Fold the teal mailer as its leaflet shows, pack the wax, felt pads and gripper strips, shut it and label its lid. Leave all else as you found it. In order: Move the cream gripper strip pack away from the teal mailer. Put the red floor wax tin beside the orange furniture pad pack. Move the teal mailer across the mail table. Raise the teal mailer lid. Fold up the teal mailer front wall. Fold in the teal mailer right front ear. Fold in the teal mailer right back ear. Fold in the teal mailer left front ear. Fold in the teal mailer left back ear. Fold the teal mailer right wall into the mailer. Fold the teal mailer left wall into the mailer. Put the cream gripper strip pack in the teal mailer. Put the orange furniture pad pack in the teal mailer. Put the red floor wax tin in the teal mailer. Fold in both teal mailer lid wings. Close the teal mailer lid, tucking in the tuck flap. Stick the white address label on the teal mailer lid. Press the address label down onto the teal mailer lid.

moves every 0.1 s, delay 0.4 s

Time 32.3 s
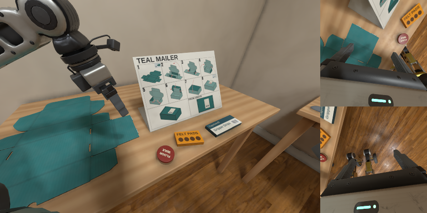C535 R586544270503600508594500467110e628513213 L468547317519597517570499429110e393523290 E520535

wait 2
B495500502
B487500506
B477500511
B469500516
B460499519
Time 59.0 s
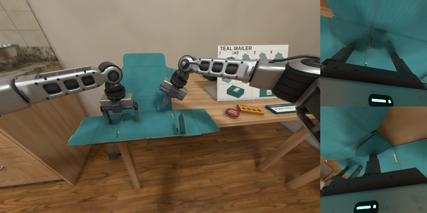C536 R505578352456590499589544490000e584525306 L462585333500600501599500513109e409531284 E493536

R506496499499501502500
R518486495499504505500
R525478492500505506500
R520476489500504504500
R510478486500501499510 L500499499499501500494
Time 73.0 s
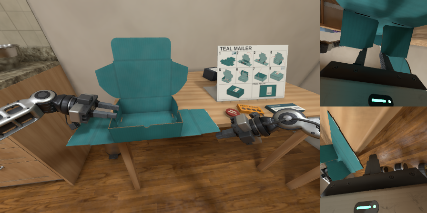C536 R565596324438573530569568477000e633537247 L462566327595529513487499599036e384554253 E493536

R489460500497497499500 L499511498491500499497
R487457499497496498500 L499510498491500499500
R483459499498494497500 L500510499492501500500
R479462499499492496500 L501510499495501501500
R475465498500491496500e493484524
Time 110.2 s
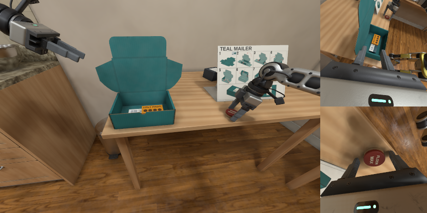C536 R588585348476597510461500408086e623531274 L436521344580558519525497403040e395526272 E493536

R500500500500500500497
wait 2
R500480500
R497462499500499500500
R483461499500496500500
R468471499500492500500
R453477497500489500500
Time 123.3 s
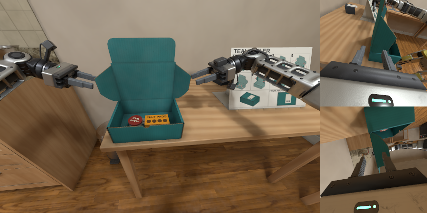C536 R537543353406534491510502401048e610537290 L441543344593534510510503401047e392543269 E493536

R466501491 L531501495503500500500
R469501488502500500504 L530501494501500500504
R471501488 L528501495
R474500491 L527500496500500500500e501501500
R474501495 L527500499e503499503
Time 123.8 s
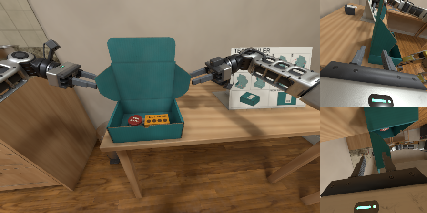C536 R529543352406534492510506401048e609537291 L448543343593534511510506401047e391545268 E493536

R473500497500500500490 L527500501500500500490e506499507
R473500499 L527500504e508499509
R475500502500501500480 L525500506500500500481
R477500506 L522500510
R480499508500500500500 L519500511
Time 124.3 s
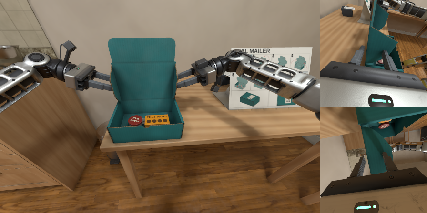C536 R515544347406534493510507401052e606538294 L463544342593534512510507401047e393546269 E493536

R488500506 L511500508
R496500503
L501500501
R500500500500500500490 L500500501500499500490
R500500500500500500487 L500500501500499500490
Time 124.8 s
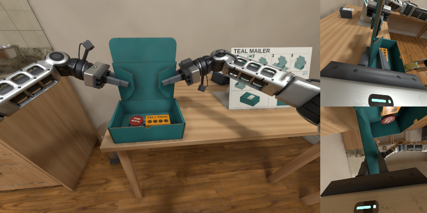C536 R503543349406534492510507401023e600537299 L474543346593534511509506401023e398545275 E493536

L500500501500500500490
L500500500500500500496
hold
hold
hold
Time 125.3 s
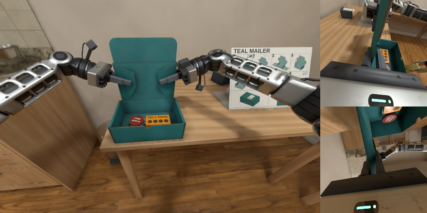C536 R502544349406534492511507401012e599537299 L474543346593534512510506401012e399545275 E493536

hold
R501500500500501500528 L499500500501500500534
R501500500500501500540 L499500499501500500540
R502500499500501500540 L498500497500499500540
R502500497500500500540 L498501495500499500540
R502500494500500500535 L495501490500500500540
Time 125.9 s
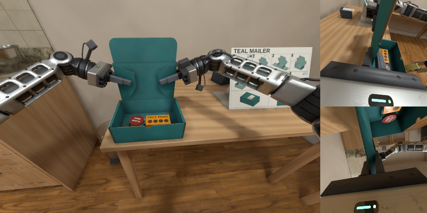C536 R502544349406534492511506401012e599537299 L474543346593534511510506401010e399545275 E493536

R505501491500500500518 L488501485500500500526
R516501489 L469501484
R528501489 L452500487e480499477
R540500494 L447500491e483495480
R546500500 L453499496500500502486
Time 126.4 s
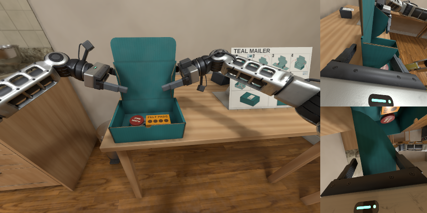C536 R503544347406534493510506401110e601537298 L472544343593534512510507401108e396546273 E493536

R545500504 L473495503502499511500
R537501504499500500500 L493489508505496521481
R525502502494503498500 L504482511506494528500
R513504498488506495495 L505477512507494531483
R507505495479510491500 L504467510507494531500
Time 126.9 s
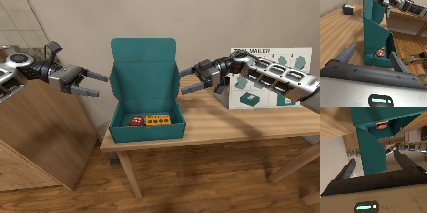C536 R524544345406535493510506401110e612538288 L449543338591540513511508401096e388543263 E493536

R506506493471513489500e504486495 L505456508507494531487e524448517
R504508492468515488497e503485496 L506448504507494529500e529444514
R503508492468516489495 L506448501506495524500e531449510
R501506493471516489500 L503466500503496514500
R500506494473516490500 L501488500
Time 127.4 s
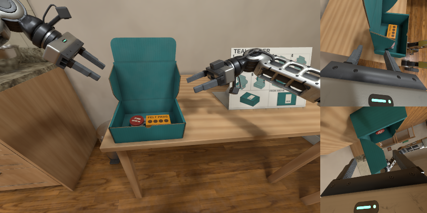C536 R532546344410543494495477403105e616535284 L451528344555578528511526404050e395522271 E493536

R499506494474516490500
R500505495475517491496
R500504495476519491500
R499505494476520491500
R500505495477520492500
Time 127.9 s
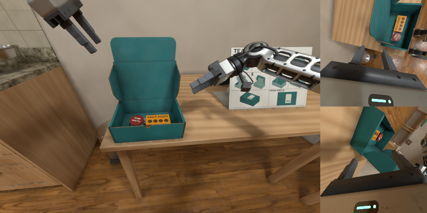C536 R533550340419558493461436434100e616529284 L452513344534587535510533406050e404507274 E493536

R500505495478521494495
R500505495479522493500
R500504494479522493500e501488496
R500504494479522492500e500487497
R500505494479523492496e498490500
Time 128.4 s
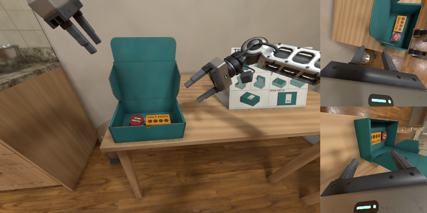C536 R533552337426567494435426484091e616526283 L452513344534587535510533406050e404507274 E493536

R500505494479523491500
R501505495480523491500
R500505494480522491500
R500505494480522491496
R499504494481524492500
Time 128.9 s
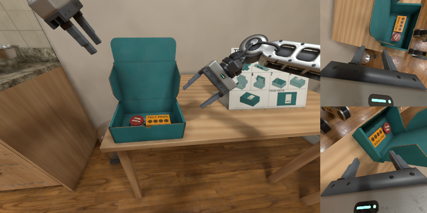C536 R533555334435576496430441540087e616521282 L452513344534587535510533406050e404508274 E493536

R497503495483525493500
R496503495484526493500
R495504495485527493497
R494503496486526493500
R495503496487524494500
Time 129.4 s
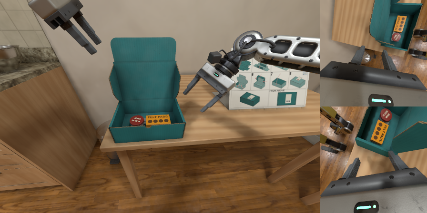C536 R533557331445584494450473582083e614516283 L452513344534587535510533406050e404508274 E493536

R496502497491516496500e495491501
R498501499496507499500e497494500
R500500500498502500500
hold
R500500500500500500500
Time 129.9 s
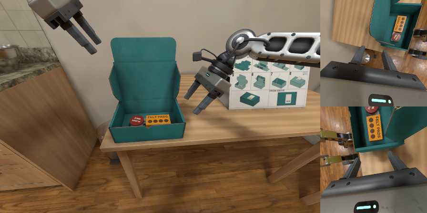C536 R530559329453588496488499599080e611511284 L452513344534587535510533406050e404508274 E493536

hold
R498501500 L503501501
R490507498 L521503507497501500500
R483514497 L539506513494501500494
R486517499 L549509512495500500500
R493516499 L548509507498500500487
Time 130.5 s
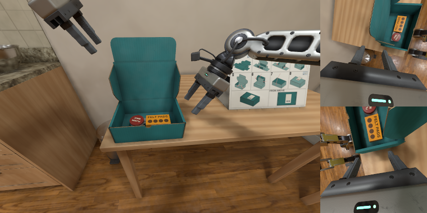C536 R530559329453588495490500600080e610510284 L453513344534587535510534406050e404508274 E493536

R497514499 L548508502502500500500e522497510
R499513500 L547509500504500500490e517498507
R500512500 L538510499507500500500e508501504
L526510500511500501494
L515507499520500502500
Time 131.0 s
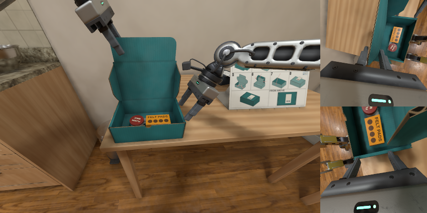C536 R524566328453588495490500600080e608511287 L476518349535589530509528405031e420506283 E493536

L509505497528500502497
L505505496533500502500
L504506496534500503500
L503507497533501503500
L502507499531501503500
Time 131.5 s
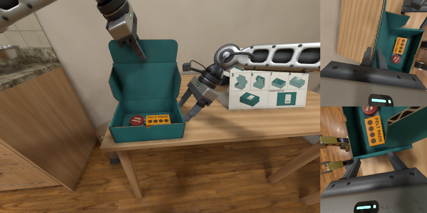C536 R524566328452587495490500600080e608512288 L489521348532577555508555417014e416507282 E493536

L501507500530500502500
L500508500531500502503
L499508501531500503500
L499507503531499503504e496528505
L499507504531499502500
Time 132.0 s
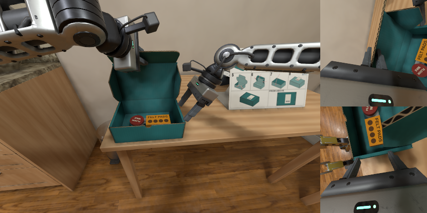C536 R524566328452587495490500600080e608512288 L490523345529536589504592462013e405514278 E493536

L499507503531500502500
L498508504530499503500
L498508503526499502505
L497506500505499500500e499507500
Re498500502 L497503497482499499506e496481497
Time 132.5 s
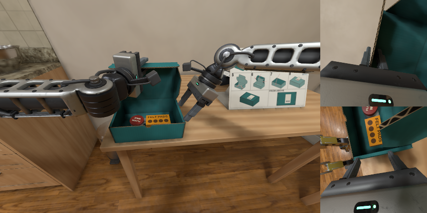C536 R524566328452587495490500600080e608512288 L490526345529484594499598517018e404530281 E493536

L496495494471499498500
L495493492468500497506
L495491491468500497500
L495488490468500498509
L493483487468500498500e499468489
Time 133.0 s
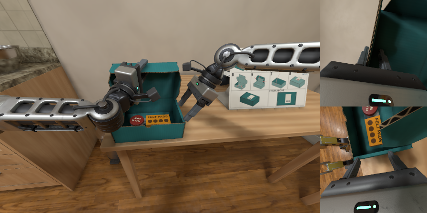C536 R524566328452587495490500600080e608512288 L490526343528487595499599514029e403530280 E493536

L491478485469500498506e501474491
L491474485468500497500e505475494
L492471487467500496500
L496472495468502495500
L501475507469505493500
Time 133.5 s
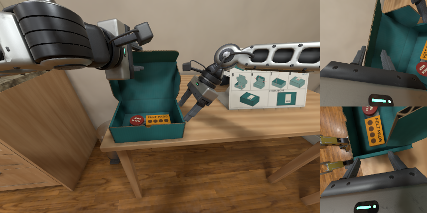C536 R524566328452587495490500600080e608512288 L486517336528539588504591458050e401512274 E493536

L503485520471504493515
L500498529474502495500
L498507533477500497500
L497507525485499498500
L498504514493499499500
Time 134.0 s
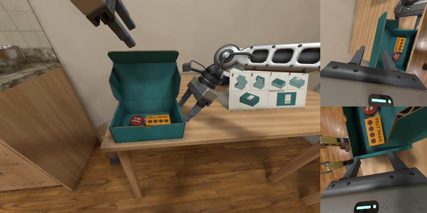C536 R524566328452587495490500600080e608512288 L484504336538577552508553416065e412503278 E493536

L498502507498499500500
hold
hold
hold
hold
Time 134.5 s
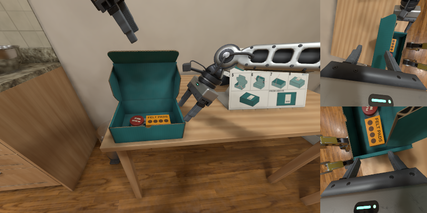C536 R524566328452587495490500600080e608512288 L484506346541585532509531405065e425502284 E493536

hold
L499501503
hold
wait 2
L509515505497500501500
L516529506494499501495
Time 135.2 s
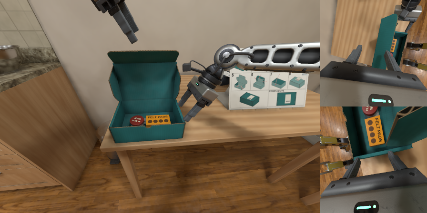C536 R524566328452587495490500600080e608512288 L483506346541585532509531406065e425502284 E493536

L514536497490499500500
L507534485487500499490e494514504
L502535482487500500500
L502537483490500501496
L502534480497500503500
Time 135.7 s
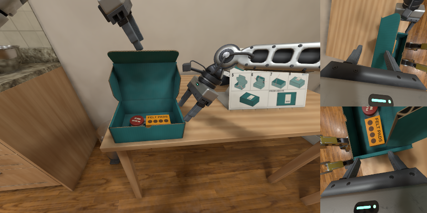C536 R524566328451587495490500600080e608512288 L488515347540588525510523403060e427506287 E493536

L502530476505500505495
L502528475511499507500
L502528475515499508497e477502489
L502528478519498509500
L502528481521497510496
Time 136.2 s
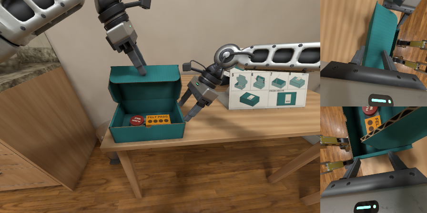C536 R524566328452587495490500600080e608512288 L489530337538591515510512401045e421512287 E493536

L501527485521497509500
L501524488518498507500
L500515494511499504500
hold
L500502503
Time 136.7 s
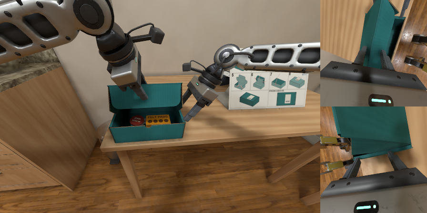C536 R524566328452587495490500600080e608512288 L491544324523586545509544411040e411514282 E493536

hold
hold
L500510500506499502500
L500517496512498503500
L500520494512499503500
L501519492508499502500
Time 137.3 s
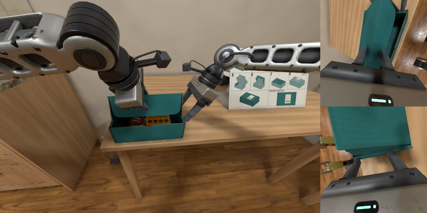C536 R524566328452587495490500600080e608512288 L491548321518580557508556418040e410513282 E493536

L501516487502499501500
L502513482495499500500
L501517484490500500500
L501523489488500499500e500508502
L501518495491500499500
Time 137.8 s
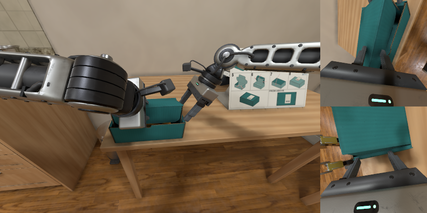C536 R524566328452587495490500600080e608512288 L492557315513571569507568427040e412515284 E493536

hold
L500502501
hold
R500501501500500500500
hold
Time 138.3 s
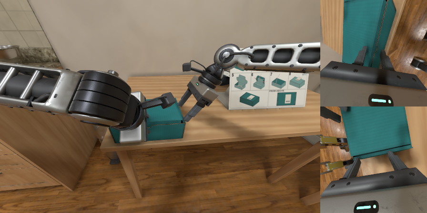C536 R524566328452587495490500600080e608512288 L492565310514580558508557418039e413518285 E493536

hold
hold
L500500500
R500502500 L500502500
R500507500500500498500 L501510498496500500500
R501512499500500497500 L501517497493500500500
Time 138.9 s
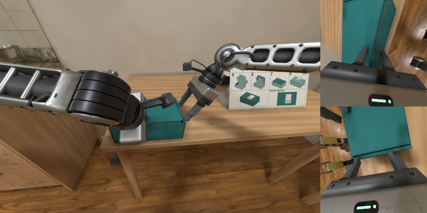C536 R524566328451587495490500600080e608512287 L492565310514581558508557418039e413518284 E493536

R501513499 L501514497
R501513499500500498500 L500506499498500500500
hold
hold
R501511499 L500503500
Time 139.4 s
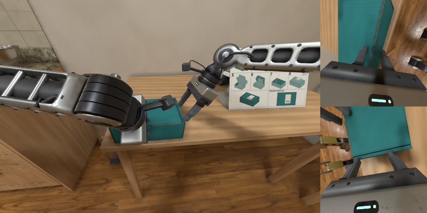C536 R524566328452588495490500600080e608512288 L492569310514583554509553416040e413520285 E493536

R501505499e499493501 L500497500e500493500
R501496499e499484501 L500488500e500485500
R501484499e499478501 L500477500e500478500
R500473500e500475500 L500472499e500475499
R500474501e500476500 L500475500e500476500
R500478501e500477500 L500478501e500478500
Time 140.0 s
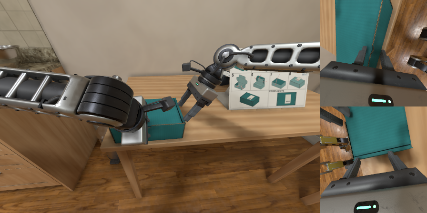C536 R524568328453588495490500600080e607511288 L492569309514584553508552415039e413519285 E493536

R500480500e500478500 L500480500e500479500
R500481500e500479500 L500482500e500480500
R500487500e500483501 L500488500e500484501
L500495500
hold
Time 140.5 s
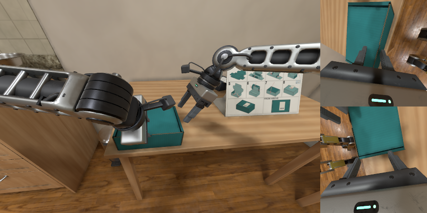C536 R524568328454588495490500600080e607510288 L492568309514584552508552415039e413519285 E493536

hold
hold
hold
B500500499
B501500495
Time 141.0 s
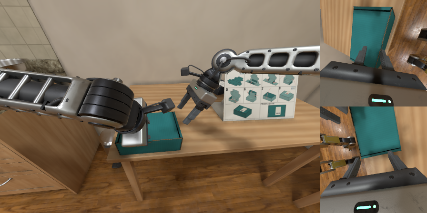C536 R524569328454589495490500600080e607512288 L492570309514584552508552415039e413521285 E493536

B502500487
B504500478
R501500500 B506500470
B507500463
B508500456
L501500500 B510499448
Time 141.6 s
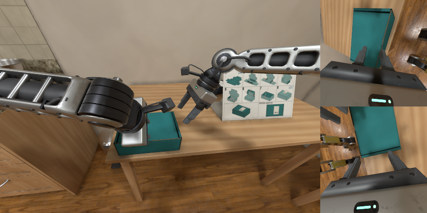C536 R524569328454589495490500600080e608512287 L492570309514584552508552415039e413521286 E493536

R501501500 B511499442
R501501500 B512499436
B513499431
B514499427
B514499423
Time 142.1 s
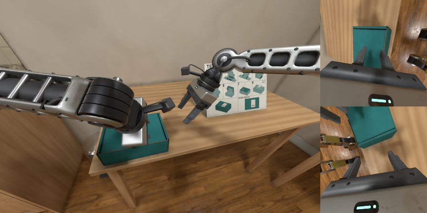C536 R524569328454589495490500600080e609512286 L493570309514584552508552415039e415521288 E493536

L501500500 B514499420
R501500500 B515499418
B516499417
B516499416
B515499416
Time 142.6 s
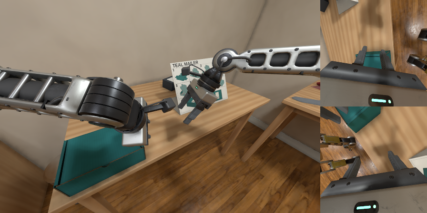C536 R525569328454588495490500600080e610512285 L493570309514584552508552415039e415521289 E493536

B515499418
B515499420
B514499423
B514499427
B513499431
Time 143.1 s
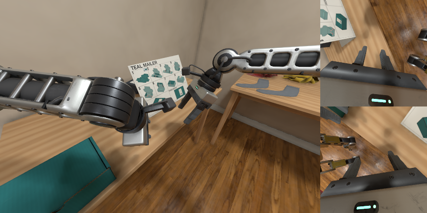C536 R525569328454588495490500600080e610512285 L493570309514584552508552415039e415521289 E493536

R499500500 B512499436
B510499442
B509500449
L499500500 B508500455
B507500462
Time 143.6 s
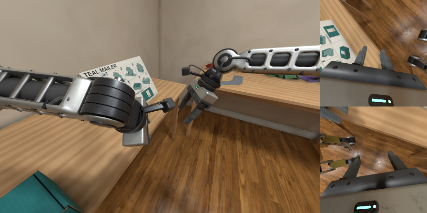C536 R525569328454588495490500600080e609512286 L493570309514584552508552415039e415521288 E493536

B506500470
R499500500 B504500479
B503500487
L499500499
hold
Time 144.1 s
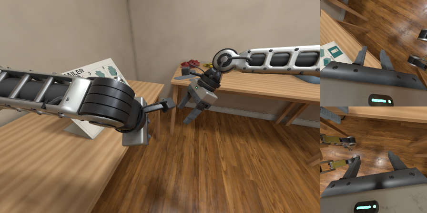C536 R524569328454588495490500600080e608512287 L492570309514584552508552415039e414521286 E493536

hold
hold
hold
L473495510502502505500
L447489519504504509500
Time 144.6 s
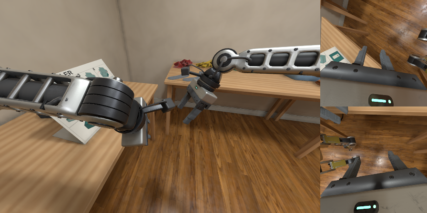C536 R524569328454588495490500600080e607512288 L492570309514584552508552415039e413521285 E493536

L435486520505505511500
L436486518506505512500
L436485516506505513500
L435484514506505513503e464501453
L434484510506506513500e468503449
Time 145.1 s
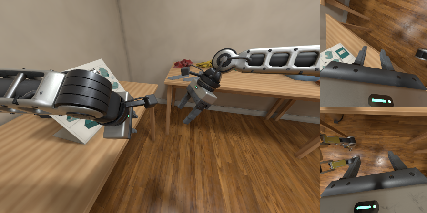C536 R524569328454589495490500600080e608512288 L474566315508583556499556417039e399520274 E493536

L434483506506506514500
L435483500506506514500
L436482496507506514500
L438481488507506515500
L439480481507506516500
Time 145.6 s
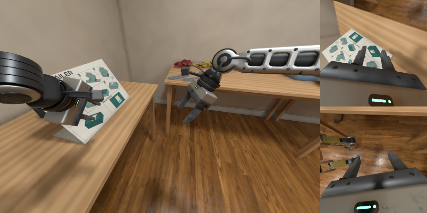C536 R524569328454588495490500600080e607512288 L439558321495576564476562425042e380522248 E493536

L439481475507506516503
L439484473508507517500
L439490474509509520500e513531433
L438497477511510523500e521532436
L439505483513511527500e526528441
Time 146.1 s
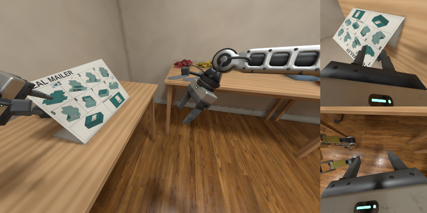C536 R524569328454588495490500600080e607512288 L409548314484566573454561435042e374530223 E493536

L444514491513512530503e525519453
L458524511512511528500e512511481
L473532532511509523500e496507510
L487534542508508518500e487507528
L494531541506506514500e487511532
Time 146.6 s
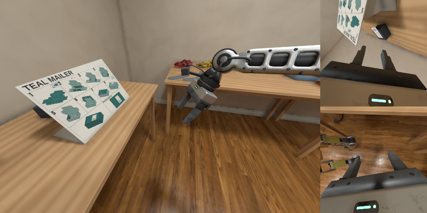C536 R524569328454588495490500600080e607512288 L374547302476538589418541460048e385547184 E493536

L497525535505505510500e489508531
L499513521503503506500e493501519
Le495491509
L501499501
Le497488502
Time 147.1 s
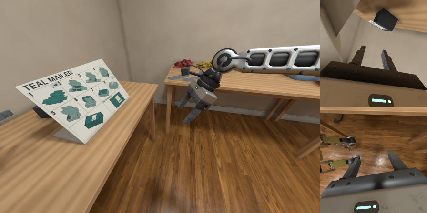C536 R524569328454589495490500600080e607512288 L365564320479518596404517476048e381552195 E493536

hold
Le497487502
hold
Le498490502
Le498489502
